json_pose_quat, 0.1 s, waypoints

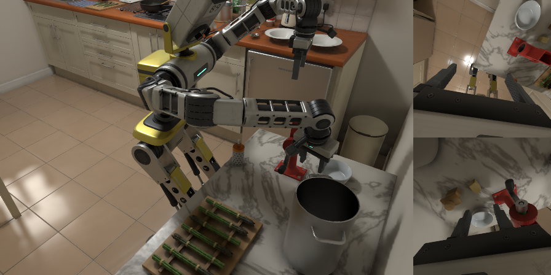R 570 -195 944, 4 28 -96, -93 36 6, 50. L 445 106 1104, 0 0 -100, 0 -100 0, 110. Base. Camera 586 -954 1539, -35 73 -58, 91 42 -1
{"right": {"position": [0.570, -0.195, 0.944], "rotation": [0.097, -0.557, 0.818, 0.104], "gripper": 0.050}, "left": {"position": [0.445, 0.106, 1.104], "rotation": [0.000, -1.000, 0.000, 0.000], "gripper": 0.110}, "base": [0.000, 0.000, 0.000]}

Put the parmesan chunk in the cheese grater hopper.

{"right": {"position": [0.571, -0.197, 0.932], "rotation": [0.072, -0.611, 0.786, 0.065]}}
